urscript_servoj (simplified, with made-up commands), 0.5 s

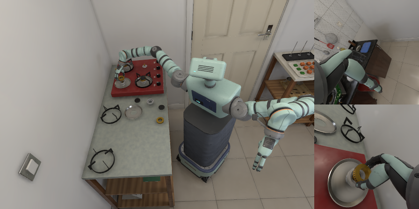R joints 100 130 -117 61 -48 70 93, 270 -753 130, -1 0 -100, 100 -1 -1, 48, tips 12 9 105, 20 71 105, 5 69 105. L joints 62 133 -19 106 144 -94 59, 400 426 385, 0 0 -100, -97 -25 0, 81, tips 13 10 103, 18 -89 104, 3 -90 105. Torso joints 156. Base. Camera 887 419 1118, -44 -52 -73, -69 71 -9
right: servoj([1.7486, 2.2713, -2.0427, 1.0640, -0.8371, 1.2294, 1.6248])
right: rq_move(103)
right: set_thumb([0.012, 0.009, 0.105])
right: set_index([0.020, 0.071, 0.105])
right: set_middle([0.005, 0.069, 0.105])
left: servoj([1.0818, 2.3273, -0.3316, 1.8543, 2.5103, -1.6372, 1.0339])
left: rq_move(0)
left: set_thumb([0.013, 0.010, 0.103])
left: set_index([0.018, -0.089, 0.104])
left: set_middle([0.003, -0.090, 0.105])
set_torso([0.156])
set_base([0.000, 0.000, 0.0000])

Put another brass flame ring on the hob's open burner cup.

right: servoj([1.7633, 2.2681, -2.0771, 1.0676, -0.8149, 1.2082, 1.6165])
right: rq_move(149)
right: set_thumb([0.014, 0.035, 0.100])
right: set_index([0.019, 0.057, 0.104])
right: set_middle([0.005, 0.057, 0.102])
set_base([0.000, 0.000, 0.0005])
